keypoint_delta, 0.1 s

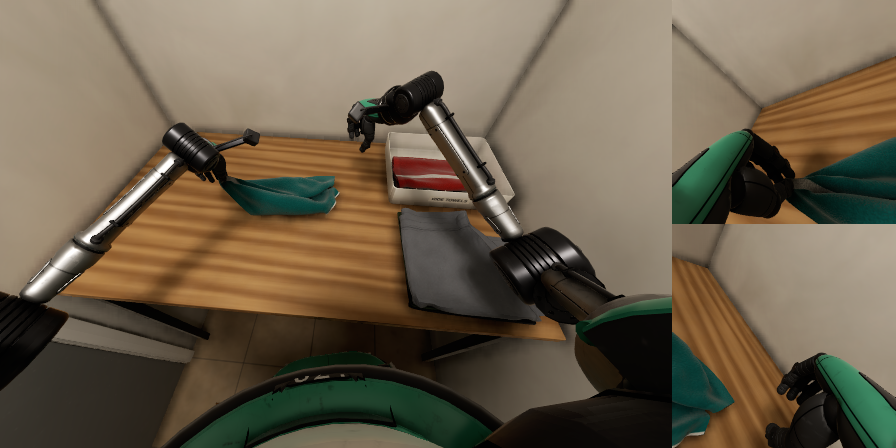R 62 339 518, -10 98 19, -41 -22 88, 36, tips 15 22 124, 21 72 125, 4 73 125, -12 74 122, -28 76 109. L -292 403 446, -9 99 14, 49 17 -86, 0, tips 15 -46 122, 21 -58 126, 5 -55 125, -13 -50 121, -28 -52 109. Base. Head -7 49. Camera 527, 1 81 59, 100 -1 0

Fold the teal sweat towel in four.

R475500506500499502504502494t500503499i500499500m500499500r500499500l500498500 L473523494505500489501500497t505468480i498525488m501511495r500500500l500500500 B500500500
